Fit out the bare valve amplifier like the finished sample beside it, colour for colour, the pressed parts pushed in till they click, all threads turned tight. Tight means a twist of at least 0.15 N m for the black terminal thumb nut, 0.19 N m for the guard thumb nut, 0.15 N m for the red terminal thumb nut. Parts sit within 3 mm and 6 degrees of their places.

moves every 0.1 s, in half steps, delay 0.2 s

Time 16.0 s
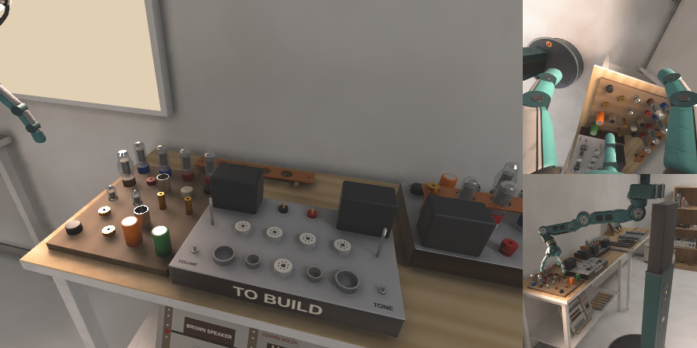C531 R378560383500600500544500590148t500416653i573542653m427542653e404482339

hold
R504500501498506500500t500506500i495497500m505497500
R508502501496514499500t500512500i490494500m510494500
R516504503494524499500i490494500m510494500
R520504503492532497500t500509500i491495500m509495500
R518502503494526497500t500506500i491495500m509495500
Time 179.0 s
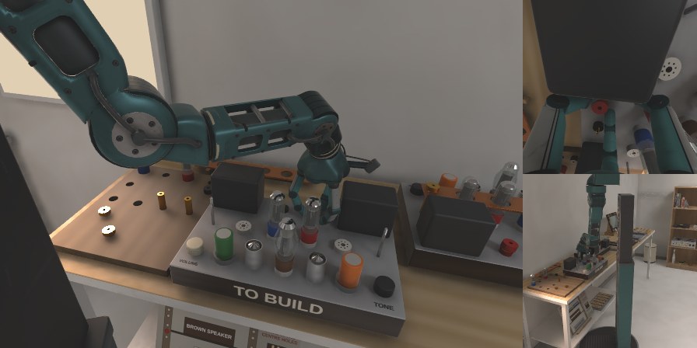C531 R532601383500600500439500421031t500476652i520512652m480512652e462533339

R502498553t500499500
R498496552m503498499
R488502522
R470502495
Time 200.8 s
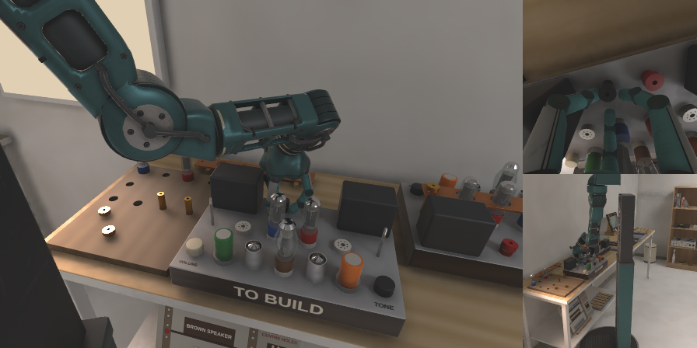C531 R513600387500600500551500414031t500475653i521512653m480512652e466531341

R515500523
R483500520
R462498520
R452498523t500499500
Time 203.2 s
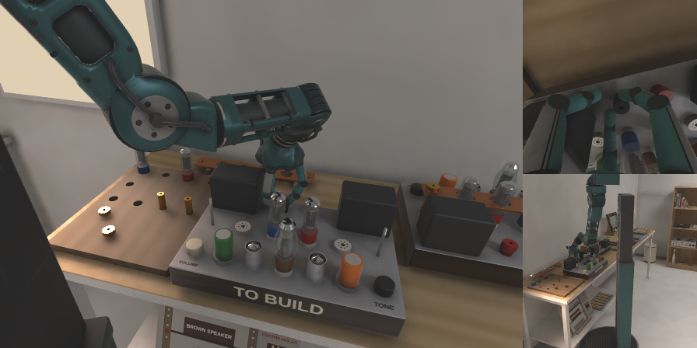C531 R512600394501600500552500414030t500477652i522512653m480511652e465531344

R519500495m499500500
R530498517
R520500525t500502499
R502500523t500504498
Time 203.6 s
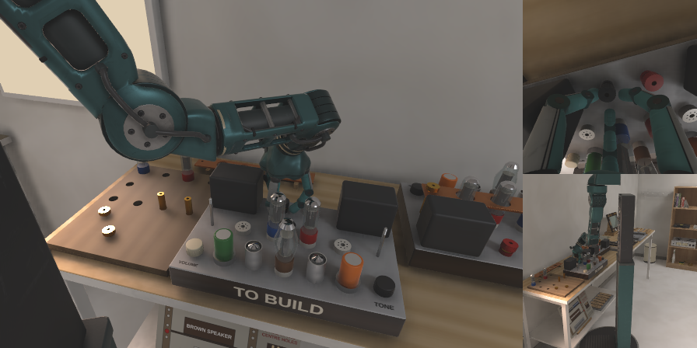C531 R514600387500600500551500414031t500474653i521512653m480511652e466531341

R494500513t500504498
Rt500501500
hold
hold
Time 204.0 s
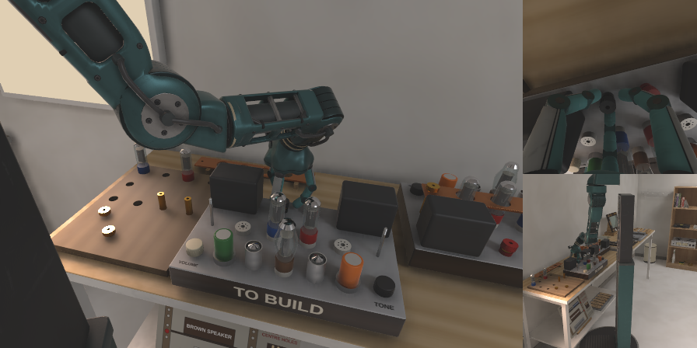C531 R515601392500600500551500414030t500477652i520512653m480512652e468530344

hold
hold
R502502500
hold
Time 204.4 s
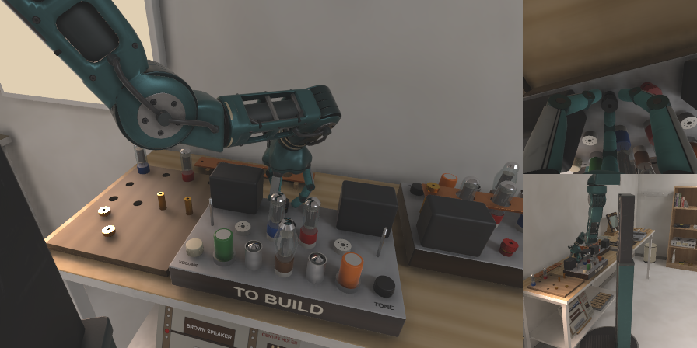C531 R515600392500600500551500414030t500477653i520512653m479512652e468530344

R500500500
hold
hold
hold
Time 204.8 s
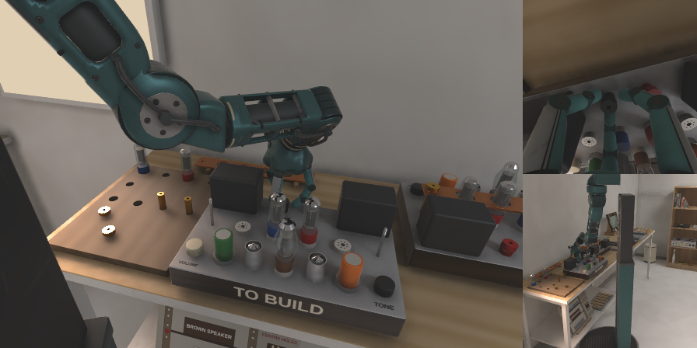C531 R515601392500600500551500414030t500477653i520512653m479512652e468530344

hold
hold
hold
hold
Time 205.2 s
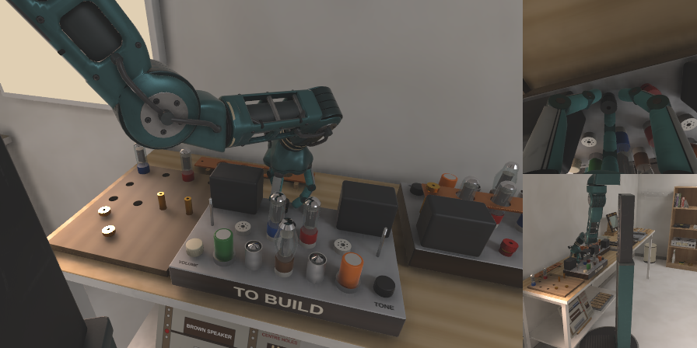C531 R515601392500600500551500414030t500477653i520512653m479512652e468530344

hold
R498498500
hold
hold
hold
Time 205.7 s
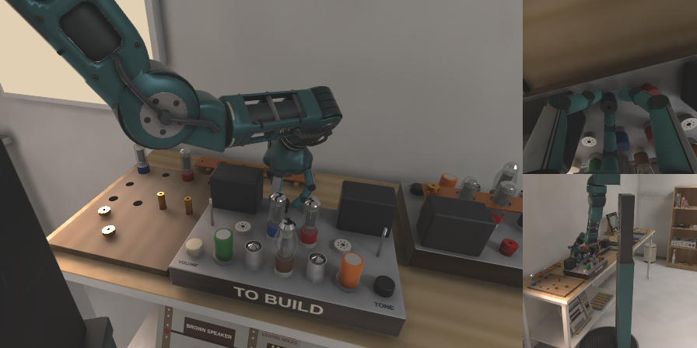C531 R515600392500600500551500414030t500477653i520512653m479512652e468530344

R509500507
R514500514
R497498520
R476500521
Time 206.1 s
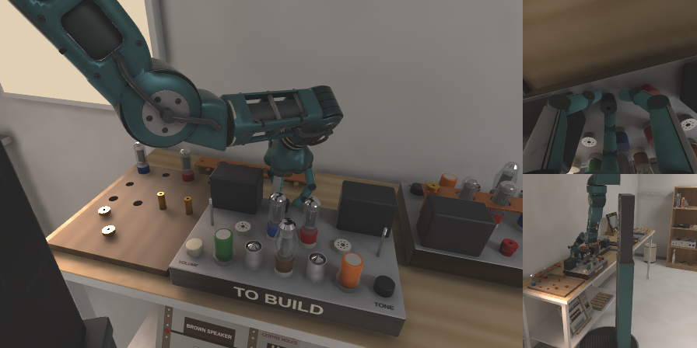C531 R516600392500600500551500414032t500477653i520512653m478513653e469529344

R472500510m506496499
R479500491m506496499
R491500468m503498499
R499500453m501500500
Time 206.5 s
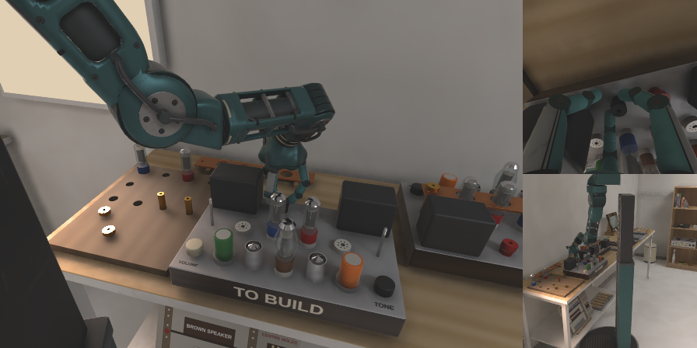C531 R512600395500600500552500414031t500477653i520512653m479512653e467530345

R503502454m499501500
R505504468
R521500495
R534498516
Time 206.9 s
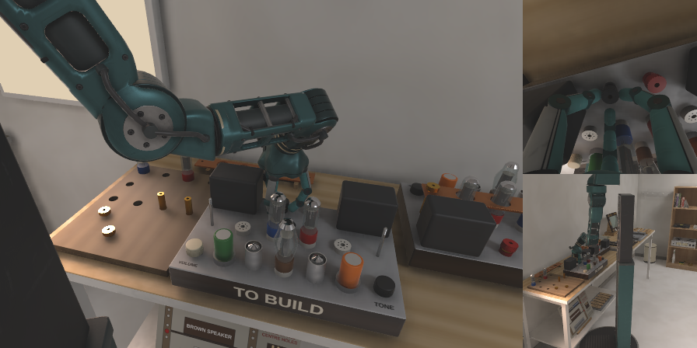C531 R512601387500600500551500414030t500477653i521512653m480511652e464532341

R543500525t500502499
R540500527t500505498
R515500521t500506498
R485498520t500502499i501501500
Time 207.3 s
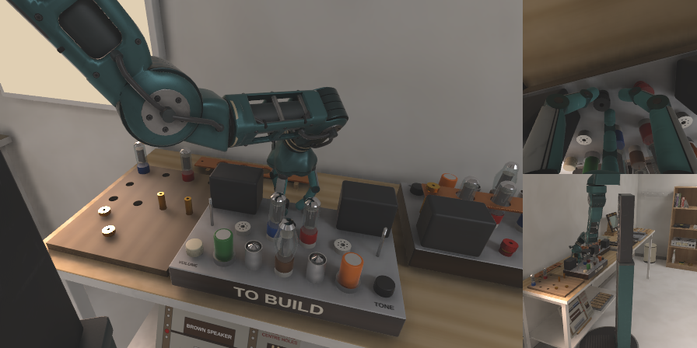C531 R518600390500600500552500414032t500474653i520511652m480512652e470529344

R464498521
R454498521
R462500512t500499500m505497498
R481500495t500499501m506497498
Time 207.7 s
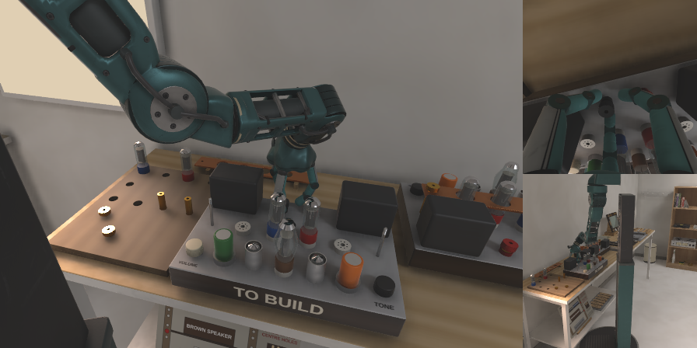C531 R515600394500600500552500414033t500477652i520512652m475514654e470528346

R495502469m502499499
R501502454
R503502454m499500501
R505502466i497498500
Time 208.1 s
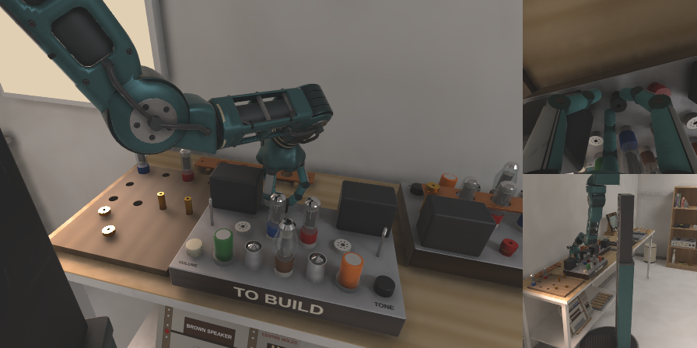C531 R512600392501600500551500414032t500476653i523513653m480511652e465531343

R521498495i499499500
R536500518t500501499
R543500525
R541498525t500505498
